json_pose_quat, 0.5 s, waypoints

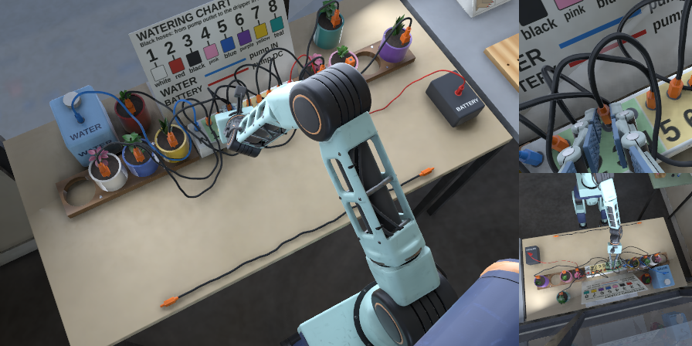R 675 45 103, 69 -15 -71, -21 -98 0, 14. Base. Camera 47 268 1200, 36 -18 -92, -45 -89 -1
{"arm": {"position": [0.675, 0.045, 0.103], "rotation": [0.041, 0.919, -0.095, 0.380], "gripper": 0.014}, "base": [0.000, 0.000, 0.000]}

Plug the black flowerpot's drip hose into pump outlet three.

{"arm": {"position": [0.672, 0.047, 0.103], "rotation": [0.041, 0.919, -0.095, 0.381], "gripper": 0.008}}
